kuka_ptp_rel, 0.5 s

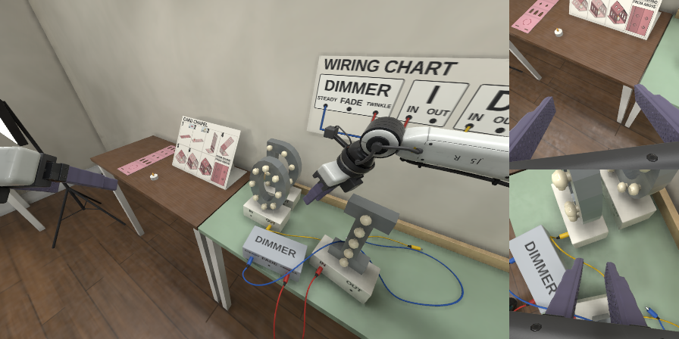R joints 102 45 -101 99 -90 63 25, 563 -159 217, 34 25 -91, 50 -87 -6, 31. L joints 22 79 11 134 -107 93 44, 441 380 349, 67 6 -74, 9 -100 0, 111. Torso joints 402. Base. Head 2 34. Camera 158 3 589, 83 3 -56, 3 -100 0

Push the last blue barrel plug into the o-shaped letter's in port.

R: PTP_REL {A1 -5.38, A2 7.90, A3 1.47, A4 -15.04, A5 14.89, A6 2.13, A7 -48.08}
L: PTP_REL {A1 1.19, A2 0.96, A3 -0.99, A4 -0.27, A5 0.78, A6 -0.44, A7 0.26}
SET_torso({t1 -3.2})
